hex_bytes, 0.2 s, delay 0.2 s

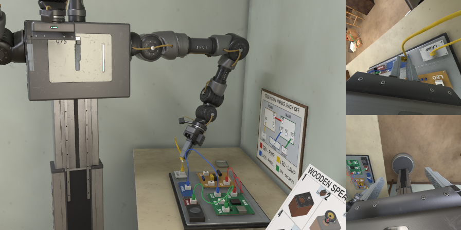R -327 96 1061, 0 100 0, -94 0 -35, 110. L 59 505 1538, -45 82 -35, 42 55 72, 15. Base. Camera 640, 0 21 98, 100 -2 0

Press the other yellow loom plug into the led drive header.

8008008008008008000007508CB6BC75E93251EFFF800800800
